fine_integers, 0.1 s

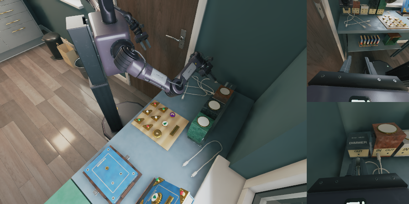R 661 -268 79, 45 -70 -55, -84 -55 1, 12. L 331 227 110, 28 -77 -57, -94 -34 0, 40. Base. Camera -18 -829 835, 21 56 -80, 94 -35 0
66127,-26761,7940,21372,-11533,11395,1161,33069,22707,10978,19596,-13769,10229,3959,0,0,0

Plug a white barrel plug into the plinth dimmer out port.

66752,-27692,6562,21034,-11979,11146,54,33058,22678,10990,19598,-13775,10226,3959,0,4,1
